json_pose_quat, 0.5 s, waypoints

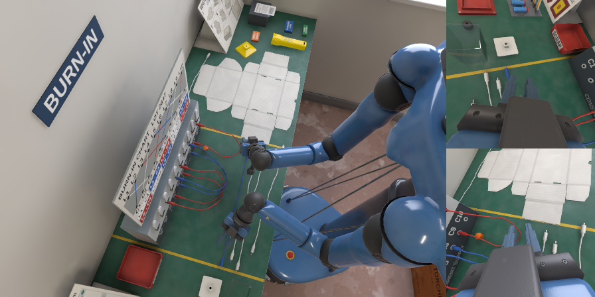R 471 -165 906, 31 -64 -70, -92 -38 -6, 22. L 456 272 881, 31 63 -71, 92 -38 7, 22. Base. Camera 437 434 2066, 10 -42 -90, -96 -27 2
{"right": {"position": [0.471, -0.165, 0.906], "rotation": [0.190, 0.760, -0.522, 0.337], "gripper": 0.022}, "left": {"position": [0.456, 0.272, 0.881], "rotation": [0.187, -0.760, -0.525, -0.334], "gripper": 0.022}, "base": [0.000, 0.000, 0.000]}

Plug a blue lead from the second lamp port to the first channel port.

{"right": {"position": [0.455, -0.144, 0.832], "rotation": [0.243, 0.714, -0.586, 0.296]}, "left": {"position": [0.442, 0.319, 0.832], "rotation": [0.243, -0.713, -0.589, -0.292]}}
